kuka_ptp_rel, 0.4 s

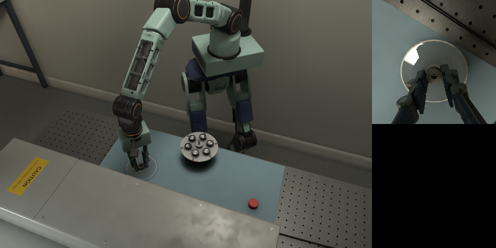R joints 58 56 16 69 -16 57 -48, 437 -472 26, 0 1 -100, 13 -99 -1, 25. Torso joints 382. Camera 1124 -484 941, -66 18 -73, 29 96 -2

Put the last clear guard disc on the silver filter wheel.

PTP_REL {A1 -0.07, A2 -0.68, A3 -0.04, A4 0.26, A5 0.24, A6 0.37, A7 0.48}
GRIP(13.5)
